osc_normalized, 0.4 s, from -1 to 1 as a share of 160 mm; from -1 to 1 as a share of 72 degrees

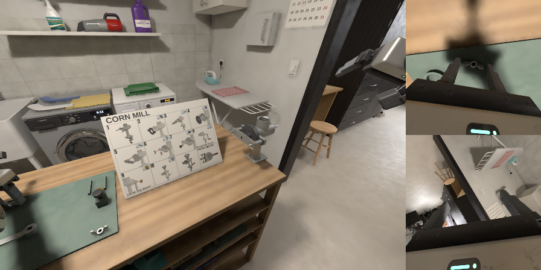R 596 -270 1264, 88 0 -47, 18 93 33, 110. L 284 724 892, 0 0 -100, 36 -93 0, 55. Base. Head 14 32. Camera 127 22 1353, 82 20 -53, 24 -97 0

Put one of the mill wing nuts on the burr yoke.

[0.000, 0.000, 0.000, 0.000, 0.000, 0.000, -1.00, 0.004, 0.002, -0.001, 0.002, -0.006, 0.000, 0.43, 0.000, 0.000, 0.000, 0.000, 0.000]
